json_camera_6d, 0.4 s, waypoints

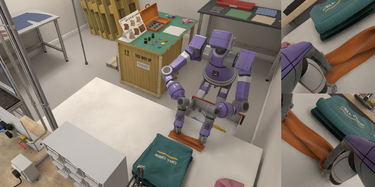R 283 275 1564, 2 75 66, -37 62 -69, 0, tips 16 41 122, 21 56 125, 4 57 124, -12 53 121. L 428 316 1495, 2 75 67, 45 -60 66, 32, tips 15 -24 124, 21 -71 126, 4 -71 126, -13 -69 122. Base. Camera 2067, -2 -75 -67
{"right": {"position": [0.283, 0.275, 1.564], "rotation": [0.928, 0.235, -0.289, -0.372, 0.618, -0.692], "gripper": 0.000, "thumb": [0.016, 0.041, 0.122], "index": [0.021, 0.056, 0.125], "middle": [0.004, 0.057, 0.124], "ring": [-0.012, 0.053, 0.121]}, "left": {"position": [0.428, 0.316, 1.495], "rotation": [-0.893, -0.288, 0.346, 0.450, -0.600, 0.662], "gripper": 0.032, "thumb": [0.015, -0.024, 0.124], "index": [0.021, -0.071, 0.126], "middle": [0.004, -0.071, 0.126], "ring": [-0.013, -0.069, 0.122]}, "base": [0.000, 0.000, 0.000]}

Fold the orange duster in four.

{"right": {"position": [0.284, 0.278, 1.568], "rotation": [0.925, 0.242, -0.291, -0.379, 0.623, -0.684], "gripper": 0.000, "thumb": [0.017, 0.051, 0.119], "index": [0.021, 0.048, 0.122], "middle": [0.005, 0.054, 0.123], "ring": [-0.012, 0.053, 0.121]}, "left": {"position": [0.427, 0.318, 1.496], "rotation": [-0.893, -0.288, 0.347, 0.450, -0.601, 0.660], "gripper": 0.029, "thumb": [0.015, -0.024, 0.124], "index": [0.021, -0.067, 0.126], "middle": [0.004, -0.070, 0.126], "ring": [-0.013, -0.067, 0.122]}, "base": [0.000, 0.000, 0.000]}
